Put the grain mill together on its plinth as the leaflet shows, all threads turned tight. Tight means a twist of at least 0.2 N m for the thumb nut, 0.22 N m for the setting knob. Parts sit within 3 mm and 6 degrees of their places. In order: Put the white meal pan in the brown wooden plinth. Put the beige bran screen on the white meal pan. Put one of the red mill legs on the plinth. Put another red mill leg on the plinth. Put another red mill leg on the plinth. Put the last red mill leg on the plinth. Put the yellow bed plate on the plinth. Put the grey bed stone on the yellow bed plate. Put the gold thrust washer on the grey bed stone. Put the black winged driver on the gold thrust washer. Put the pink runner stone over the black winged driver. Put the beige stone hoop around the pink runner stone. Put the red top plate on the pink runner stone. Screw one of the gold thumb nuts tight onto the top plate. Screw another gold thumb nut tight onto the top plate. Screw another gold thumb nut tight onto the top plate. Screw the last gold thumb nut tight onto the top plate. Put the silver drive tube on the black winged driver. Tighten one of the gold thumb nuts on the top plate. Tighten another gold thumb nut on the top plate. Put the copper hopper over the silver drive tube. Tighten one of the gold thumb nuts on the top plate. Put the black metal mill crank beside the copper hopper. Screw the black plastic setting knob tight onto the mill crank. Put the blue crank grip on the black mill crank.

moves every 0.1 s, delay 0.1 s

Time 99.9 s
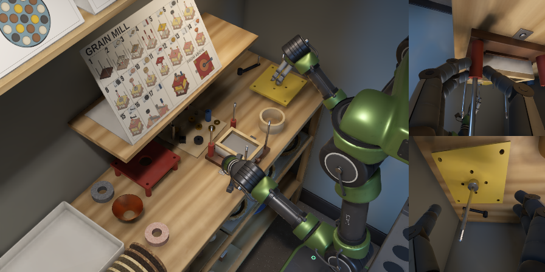C550 R582821610484593532437515424115t500433645i512565647m488565647e636808525 L537839509531573561411500545016t500517645i512483646m488484646e600808410

Lt500504500i500496500m500496500
Lt500505500i500496500m500495500
hold
hold
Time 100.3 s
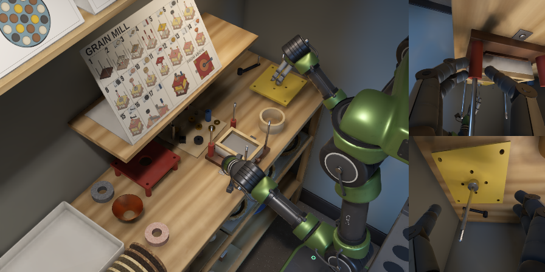C550 R582821610484593532437515424115t500433645i512565647m488565647e636808525 L537839508531573561411500545025t500522645i512479646m488480646e600808410

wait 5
L501500500
hold
hold
hold
L501486499
L500473497t500502500i500498500m500498500
L496463487501501499500
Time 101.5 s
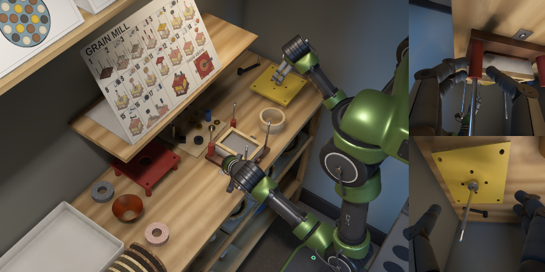C550 R582821610484593532437515424115t500433645i512565647m488565647e636808525 L537838509531573561411500545028t500523645i512478646m488478646e600808410

L490462477502502498500m500499500
L479458474505501497500
L469455480507499496500
L461453497509495496500
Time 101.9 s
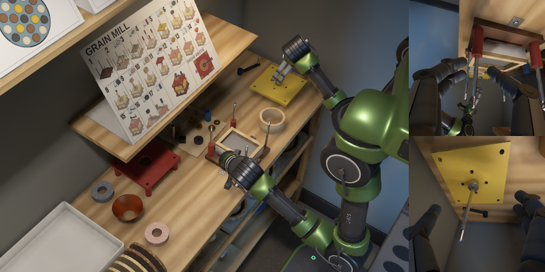C550 R582821610484593532437515424115t500433645i512565647m488565647e636808525 L534826503533571562411501546031t500525645i512477646m488477647e600808413

L459456514509491496500
L460461532509488497500
L462467543509486497500
L465474552509485498500
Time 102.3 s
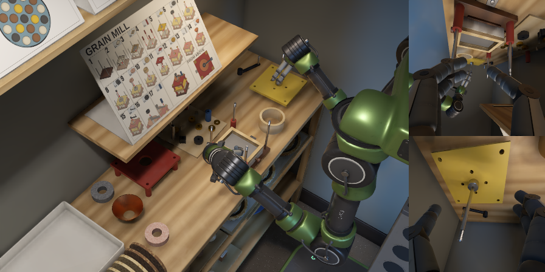C550 R581821610484593532437515424115t500433645i512565647m488565647e636808525 L520811506530563572408501538031t500525645i512477646m488477647e589810421

L467480556509484499500
L469490559508484500500
L471498561507484501500
L473509561505485501500
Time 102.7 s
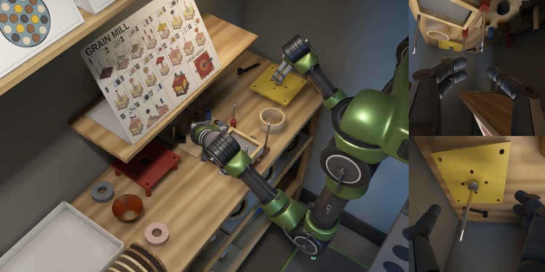C550 R582821610484593532437515424115t500433645i512565647m488565647e636808525 L508803524518555582402500522031t500525645i512477646m488477647e578809428

L475517561504486501500
L477526559503488501500
L480531558501490501500
L481536557499492501500
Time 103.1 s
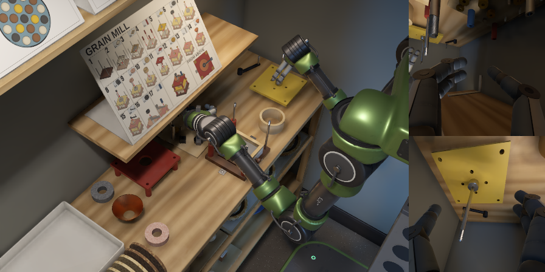C550 R582821610484593532437515424115t500433645i512565647m488565647e636808525 L498808545504551586400499506031t500525645i512477646m488477647e571808437

L483538556497494501500
L484539556494496501500
L485538556492497500500
L485536556490497499500
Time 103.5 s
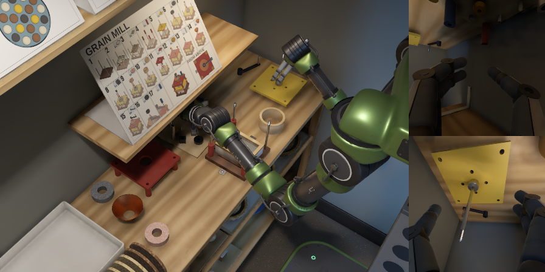C550 R582821610484593532437515424115t500433645i512565647m488565647e636808525 L492820564498553585400498498031t500525645i512477646m488477647e563803450

L486532555488497499500
L489524547486497498500
L493515536486497498500
L497507521490498499500
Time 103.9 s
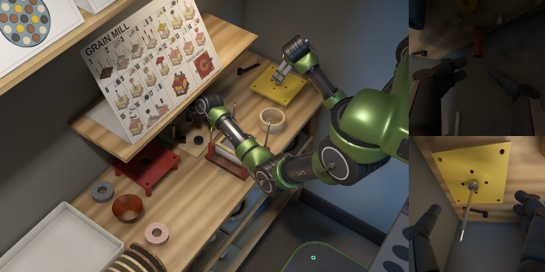C550 R582821610484593532437515424115t500433645i512565647m488565647e636808525 L486831583496563578400499495031t500525645i512477646m488477647e554793468

hold
hold
L500499499
hold
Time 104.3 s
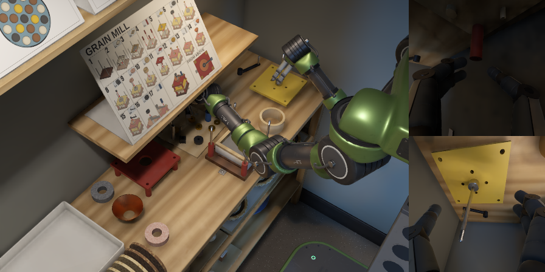C550 R582821610484593532437515424115t500433645i512565647m488565647e636808525 L486833589495570572400500494031t500525645i512477646m488477647e551786476

hold
hold
L501507498
L501515498
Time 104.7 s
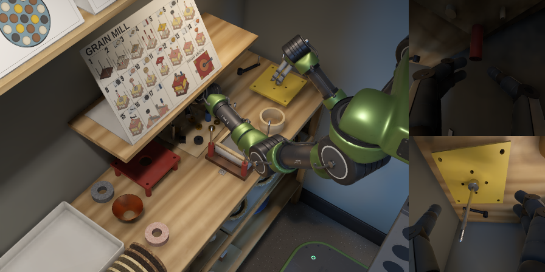C550 R582821610484593532437515424115t500433645i512565647m488565647e636808525 L485834589495570572400500494031t500525645i512477646m488477647e551786477

L501520498
L501519499
L500513499
hold
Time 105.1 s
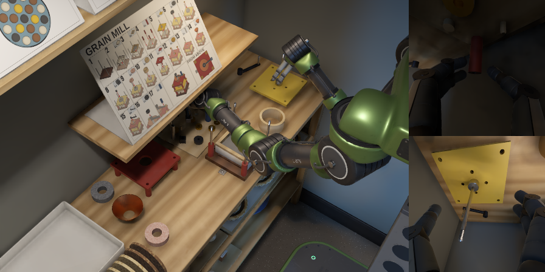C550 R582821610484593532437515424115t500433645i512565647m488565647e636808525 L486840589495570572400500494031t500525645i512477646m488477647e551785477

hold
Lt500496500i500504500m500504500
L501499498i500505500m500505500
Lt500496500m500505500
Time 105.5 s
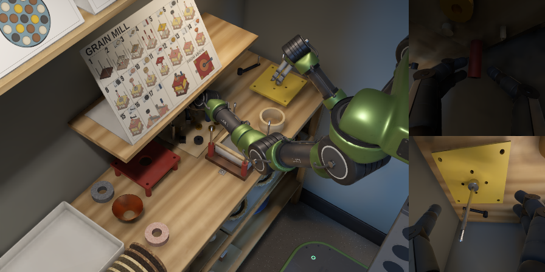C550 R582821610484593532437515424115t500433645i512565647m488565647e636808525 L485841589495570572400500494028t500523645i512478646m488478647e551785478

Lt500496500i500505500m500505500
Lt500496500i500505500m500505500
Lt500496500i500505500m500505500
Lt500496500i500505500m500505500
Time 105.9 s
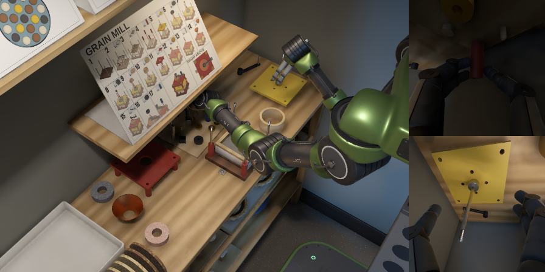C550 R582821610484593532437515424115t500433645i512565647m488565647e636808525 L486841589495570572400500494017t500518645i512484647m488484647e551785477

Lt500501500i500499500m500502500
Lt500497499i500502499m500502499
L500499499t500494497i500505498m500504498
L500498499t500491497i500507498m500506498
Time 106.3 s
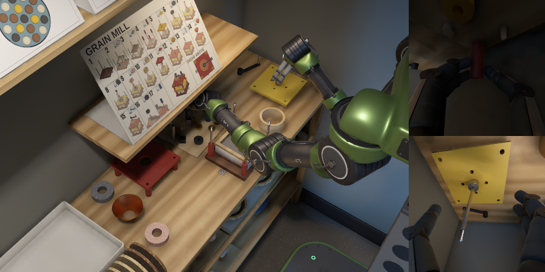C550 R582821610484593532437515424115t500433645i512565647m488565647e636808525 L486841588495570572400500494016t500518645i512484647m488486647e551785477

L500493499i500507498m500506498
L500488499
L500484499
L501483497
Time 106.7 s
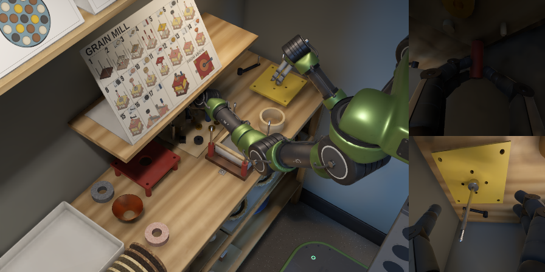C550 R582821610484593532437515424115t500433645i512565647m488565647e636808525 L485839589495570572400500494014t500516645i512485647m488486647e551785477

L503484491501500500500
L505486483502500500500
L508488469503499500500
L510487457504499501500
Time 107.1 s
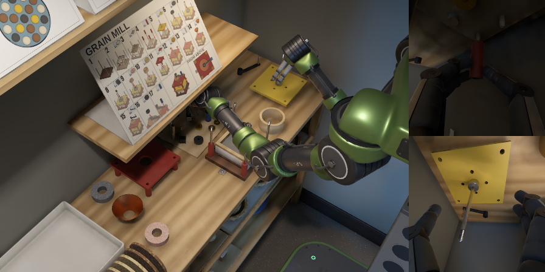C550 R582821610484593532437515424115t500433645i512565647m488565647e636808525 L486834586495569572400500494014t500516645i512485647m488486647e552788474

L513484448
L514478444
L516472445
L518467447
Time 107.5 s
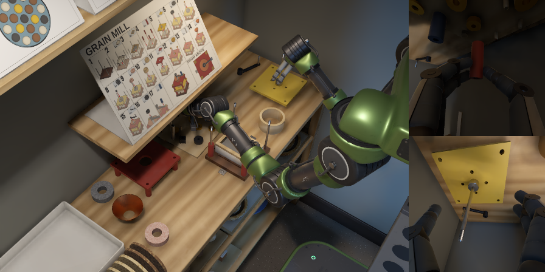C550 R582821610484593532437515424115t500433645i512565647m488565647e636808525 L490828569494567574400499492014t500516645i512485647m488486647e560799460

L522463453
L527460458500499500500
L535458466
L541457473499499500500
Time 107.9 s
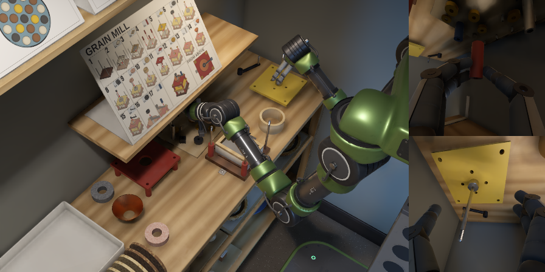C550 R582821610484593532437515424115t500433645i512565647m488565647e636808525 L499815552493567574400499492014t500516645i512485647m488486647e569806446

L544457480498502500500
L545458485497505500500
L548462488496511500500
L552466489496516499500
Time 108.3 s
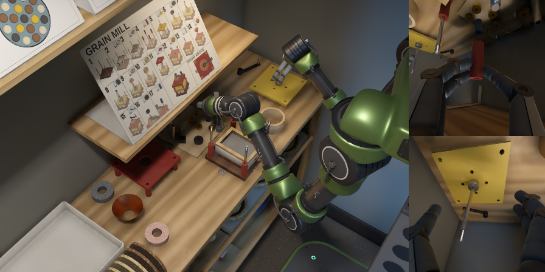C550 R582821610484593532437515424115t500433645i512565647m488565647e636808525 L512802547495568573400498494014t500516645i512485647m488486647e572807443

L557474487496520499500
L561481486496522499500
L563489484497522499500
L564494484498522500500
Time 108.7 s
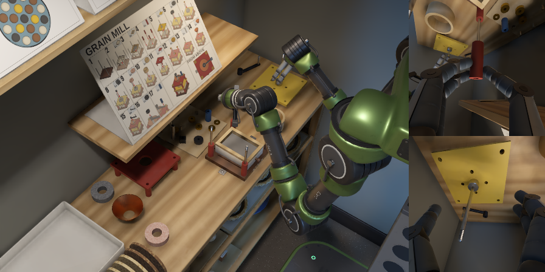C550 R582821610484593532437515424115t500433645i512565647m488565647e636808525 L531794542510571569401499516014t500516645i512485647m488486647e575807441

L562502484498522500500
L557508485498520500500
L543515488499516499500
L528517492500510499500
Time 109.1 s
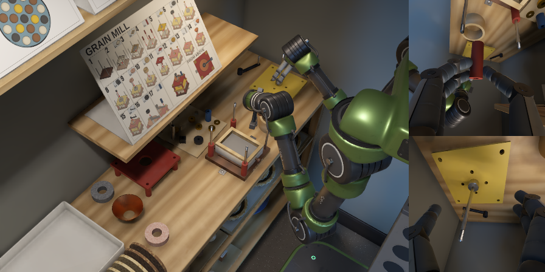C550 R582821610484593532437515424115t500433645i512565647m488565647e636808525 L552795537526573563408499539014t500516645i512485647m488486647e579809435

L514514495
L506508497500502500500
hold
hold
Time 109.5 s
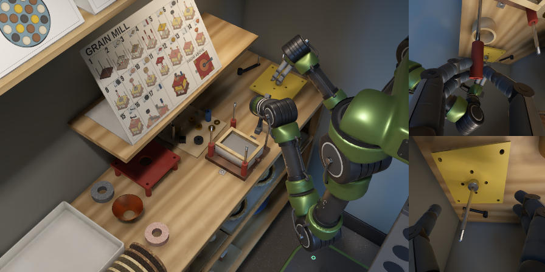C550 R582821610484593532437515424115t500433645i512565647m488565647e636808525 L557799536530573561410500545014t500516645i512485647m488486647e582810429

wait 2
L502500500
L503502502
L503504502
L502506501
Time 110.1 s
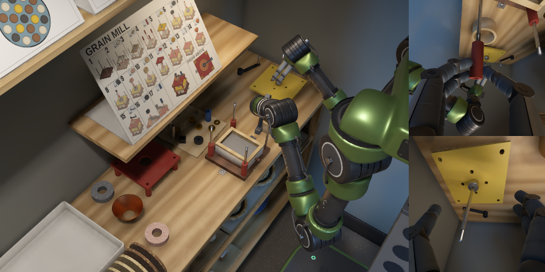C550 R582821610484593532437515424115t500433645i512565647m488565647e636808525 L557800536531573561411500545014t500516645i512485647m488486647e582810429

L501506499
L500506499
L500506499
hold
